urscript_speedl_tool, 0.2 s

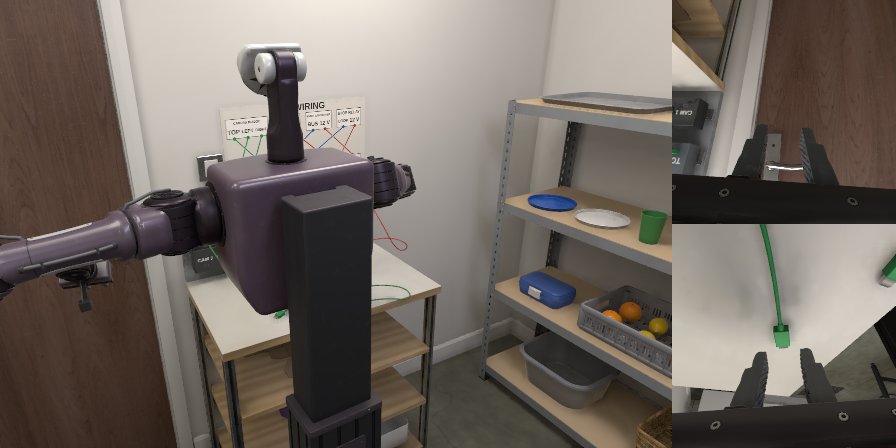R -171 734 1282, -30 86 -42, 82 0 -58, 31. L -633 582 1097, -22 65 73, -96 1 -29, 31. Base. Camera 792, -1 36 93, 100 2 0

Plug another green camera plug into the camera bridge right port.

speedl(in_tool([0.003, 0.000, 0.055, -0.02, -0.06, 0.01]), a=5) # right
rq_move(184) # right
speedl(in_tool([0.000, 0.000, 0.000, 0.00, 0.00, 0.00]), a=5) # left
rq_move(184) # left
set_base([0.000, 0.000, 0.00])
